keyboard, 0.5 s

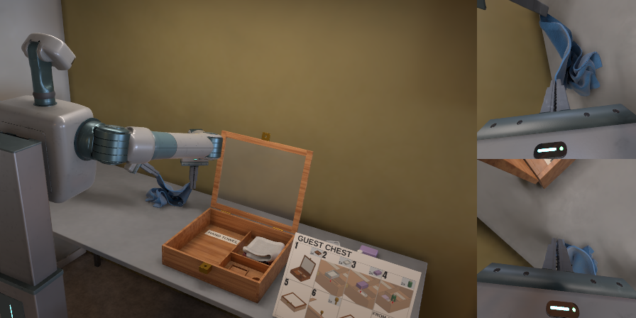R -169 926 1833, -4 100 0, -96 -4 -26, 3. L -364 908 1917, 58 68 45, -38 71 -59, 2. Base. Camera 1064, 2 39 92, 100 -6 0

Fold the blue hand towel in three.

R> d8 r108 s2 q16 l1 x3 L> a11 r93 w14 k15 q1 j5 x2
